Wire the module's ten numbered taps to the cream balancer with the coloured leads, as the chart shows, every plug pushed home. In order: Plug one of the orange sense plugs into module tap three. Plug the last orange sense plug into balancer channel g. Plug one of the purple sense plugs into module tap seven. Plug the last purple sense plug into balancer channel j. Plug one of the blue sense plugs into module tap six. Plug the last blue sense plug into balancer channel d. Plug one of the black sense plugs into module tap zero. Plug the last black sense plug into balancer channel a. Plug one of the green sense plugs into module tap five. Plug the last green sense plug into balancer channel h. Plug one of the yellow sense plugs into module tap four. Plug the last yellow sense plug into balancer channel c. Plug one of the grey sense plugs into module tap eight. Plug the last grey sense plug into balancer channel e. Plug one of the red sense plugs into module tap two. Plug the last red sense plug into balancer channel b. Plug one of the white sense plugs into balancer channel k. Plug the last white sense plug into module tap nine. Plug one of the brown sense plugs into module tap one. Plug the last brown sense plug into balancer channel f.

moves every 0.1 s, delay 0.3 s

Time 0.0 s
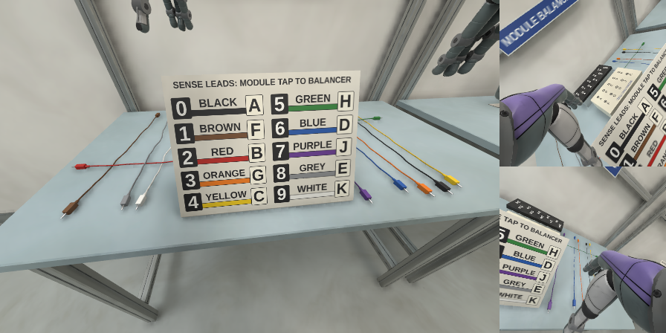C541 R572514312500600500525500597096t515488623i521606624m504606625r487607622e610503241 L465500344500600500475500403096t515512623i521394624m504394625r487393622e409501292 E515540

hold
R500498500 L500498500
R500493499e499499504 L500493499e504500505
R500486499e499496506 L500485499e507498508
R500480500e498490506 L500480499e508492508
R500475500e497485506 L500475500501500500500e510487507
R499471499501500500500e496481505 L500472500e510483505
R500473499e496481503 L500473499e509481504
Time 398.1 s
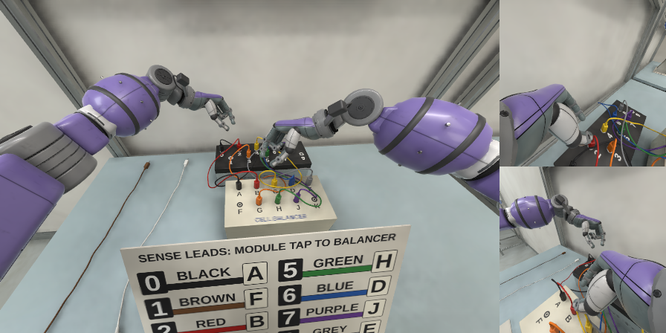C546 R512574333447577464444500583015t515526624i515568626m506544574r490540566e604549278 L481576376557577473457501410013t515473625i515434625m507456574r490460566e421545297 E500546

R518487499500512501500 L480486497514508510500
R518488499500512500500e515488482 L480487497514508510500
R518488499500512500500e513487484 L481488496514508510500
R518488499500512500500 L480487497514509510500
R518489498499511500500 L480488496513509510500
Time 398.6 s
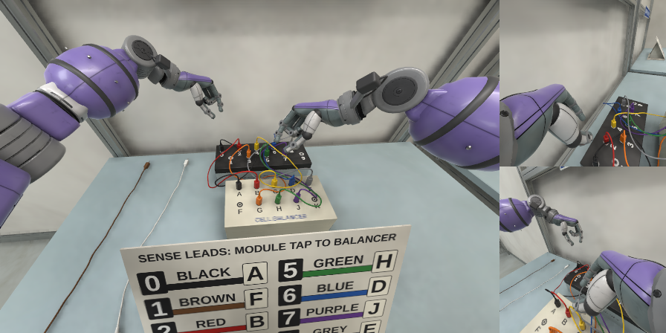C546 R520564333441576474460500592016t515525624i515568626m506544574r490540566e610543272 L471566375542590485445512417013t515473625i515434625m507456574r490460566e415538295 E500546

R517487498500511500500 L481487496513508509500
R517487499500512500500 L480488496513508510500
R517487499500512500500 L480488496514508510500
R517488499500511500500 L481488497513508510500
R513491499500508500500 L486492497510506507500
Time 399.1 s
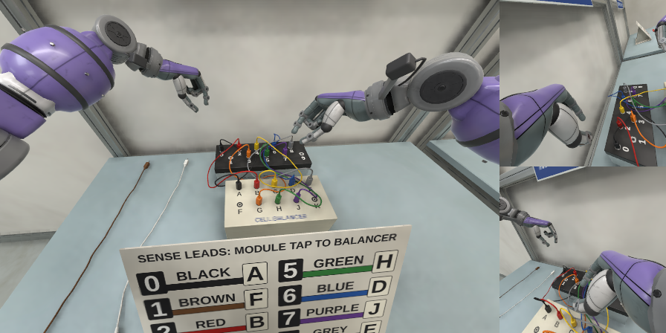C546 R529557333437576487480500598016t515525624i515568626m506544574r490540566e616537263 L460559374524597503431520430013t515473625i515434625m507456574r490460566e407534290 E500546

R509494500500506500500 L489494498507505505500
R504498500 L495498499
hold
L500500500500500500500
R500500500
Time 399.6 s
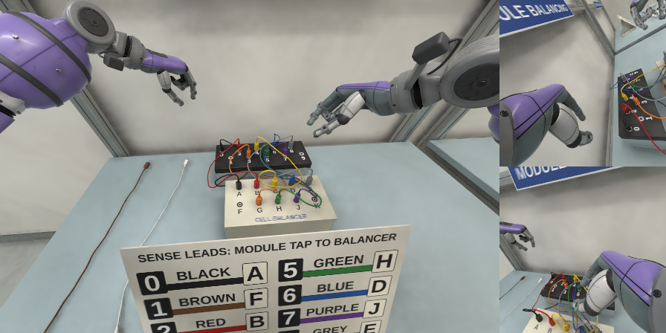C546 R536552333435576497495500600016t515525624i515568626m506544574r490540566e620534257 L452554373512597519421521443013t515473625i515434625m507456574r490460566e401533286 E500546

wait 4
L500501500
hold
hold
hold
B499502497
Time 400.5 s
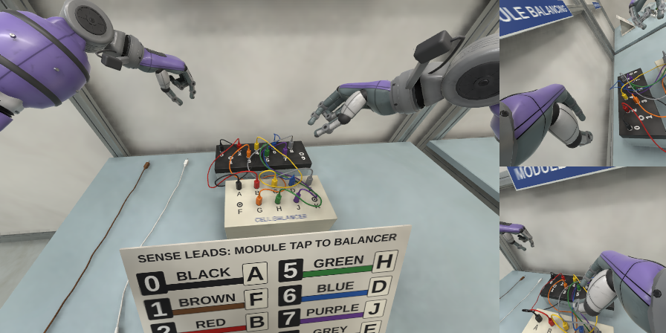C546 R536552333435576497495500600016t515525624i515568626m506544574r490540566e620534257 L452554373512597519421521443013t515473625i515434625m507456574r490460566e401533286 E500546

B497508489
B494517478
B492525468
B490530461
B490531459
B490529462
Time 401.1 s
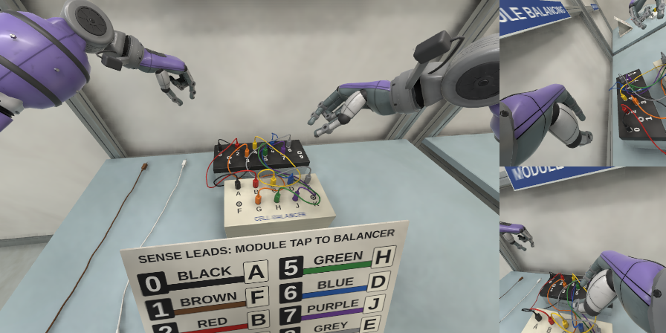C546 R536552333435576497495500600016t515525624i515568626m506544574r490540566e619534256 L452554373512597519421521443013t515473625i515434625m507456574r490460566e400533286 E500546

B492523470
B494516479
hold
hold
hold
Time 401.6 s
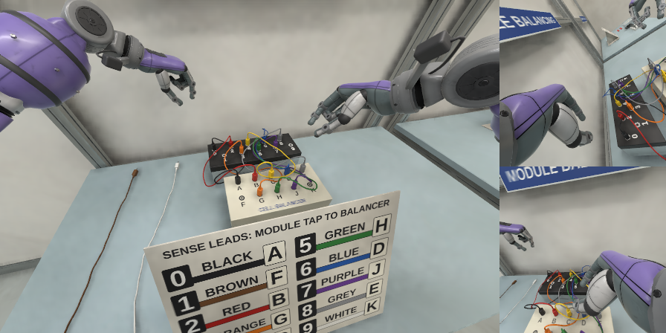C546 R536552333436576497495500600016t515525624i515568626m506544574r490540566e620534257 L452554373512597519421521443013t515473625i515434625m507456574r490460566e401533286 E500546

hold
hold
hold
hold
hold
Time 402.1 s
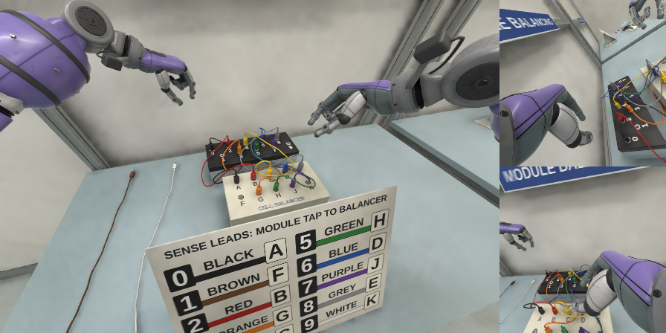C546 R536552333435576497495500600016t515525624i515568626m506544574r490540566e620534257 L452554373512597519421521443013t515473625i515434625m507456574r490460566e401533286 E500546

hold
hold
R502498499500502500500 L496505499502501502500
R506496499500504500500 L493511499505503504500
R510493499500506500500 L487520497509506506500
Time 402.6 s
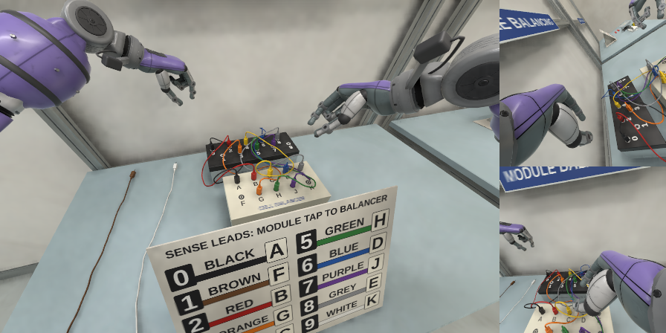C546 R536552333435576497495500600016t515525624i515568626m506544574r490540566e620534257 L452554373512597519421521443013t515473625i515434625m507456574r490460566e401533286 E500546

R513491498500508500500 L482526497513508508500
R514489497500510500500 L479531496514509510500
R514489497500511500500 L480531496514509510500
R515489498500511500500 L480531496514509510500
R515489498500510500500 L479531497514509510500
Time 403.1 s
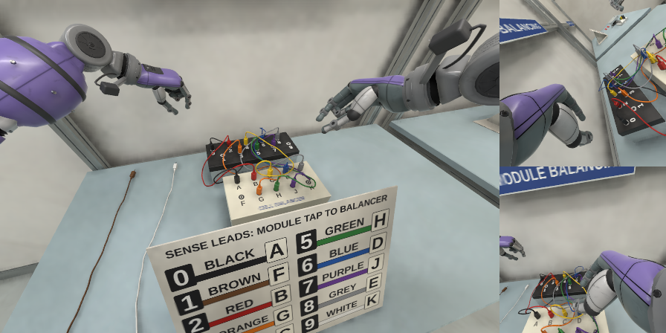C546 R540549332435576503505500600016t515525624i515568626m506544574r490540566e621533254 L446563373505594533414520453013t515473625i515434625m507456574r490460566e397537282 E500546

R515489498500510500500 L478532496514509510500
R515489497500510500500 L479533496514509510500e489512481
R515489497500510499500 L479532496515509510500e490511482
R514489498499510499500 L479531497514509509500
R514490498499510500500 L479533497513508509500
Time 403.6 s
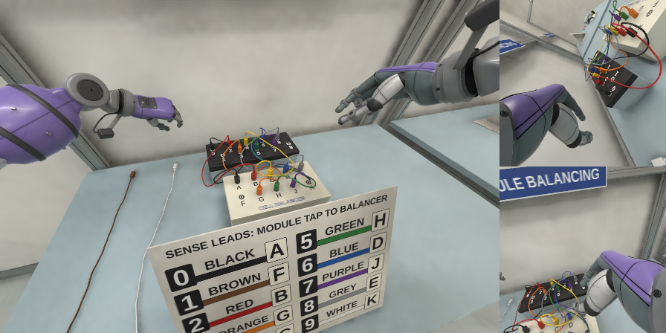C546 R548543331437576516524500597016t515525624i515568626m506544574r490540566e623531248 L434579371495583555405513472013t515473625i515434625m507456574r490460566e390545272 E500546

R514489498500510500500 L481536498513508509500
R514490498500510500500 L487540498509506506500
R514490498500510500500 L493545498505503504500
R511492498500507500500 L498538500
R507494499500505500500 L500528500
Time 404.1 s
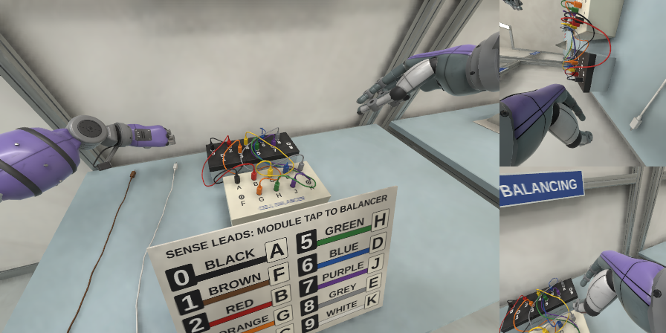C546 R556538331441576527541500591016t515525624i515568626m506544574r490540566e624529245 L424596371493567574401502489013t515473625i515434625m507456574r490460566e387553264 E500546

L500514500
R501500500
L500501500
hold
R500500500 L500501500
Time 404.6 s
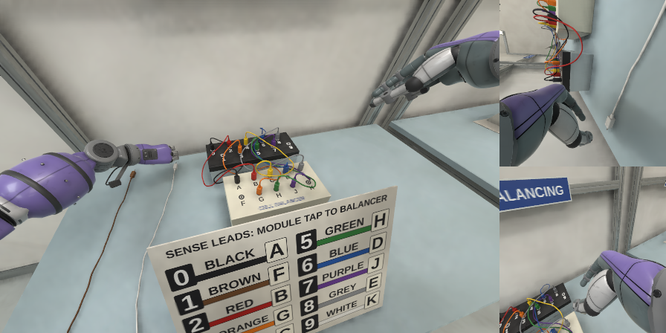C546 R560534330444576532550500587016t515525624i515568626m506544574r490540566e624528244 L423611371492564576400500490013t515473625i515434625m507456574r490460566e390562263 E500546

L500506500e500500501
L500514500500499500500e502504501
L500523500500498500500e506510501
L500527500500497500500e509514501
L500524500e508513501
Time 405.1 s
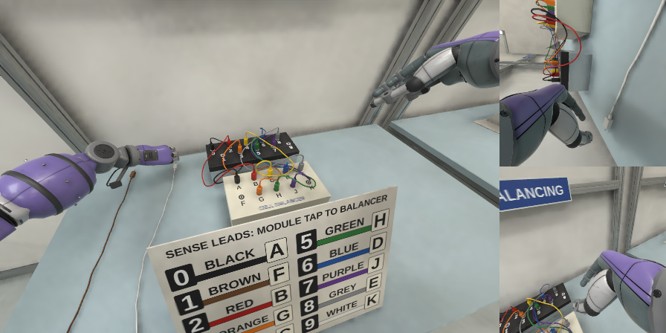C546 R560534330444576532550500587016t515525624i515568626m506544574r490540566e624528244 L423613370492564576401500490013t515473625i515434625m507456574r490460566e390562264 E500546

L500517500e506509501
L500511500
L501506500
L500503500
hold
